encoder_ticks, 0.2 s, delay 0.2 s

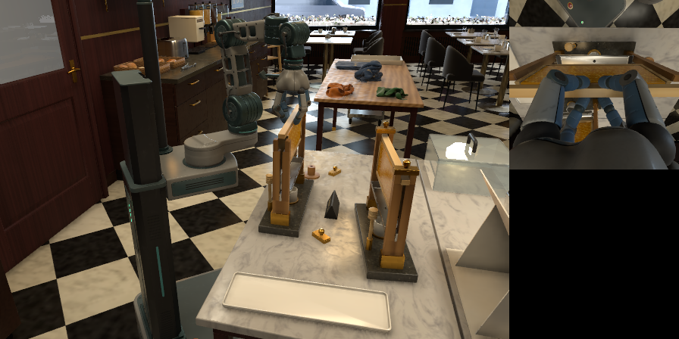R joints -8 79 -18 112 1 86 -78, 299 -207 332, 0 0 -100, 100 9 0, 28, tips 0 -23 156, 23 0 156, 0 24 156, -24 0 157. Torso joints 584. Base. Camera -338 -1296 712, 38 83 -41, 91 -42 -1
1961,2951,1843,3318,2057,3032,1162,28,0,-23,156,23,0,156,0,24,156,-24,0,157,584,0,0,2048

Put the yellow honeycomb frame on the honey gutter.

1960,2956,1843,3334,2050,3017,1170,14,0,-5,146,-5,-2,140,3,-7,137,6,-2,139,584,0,0,2048
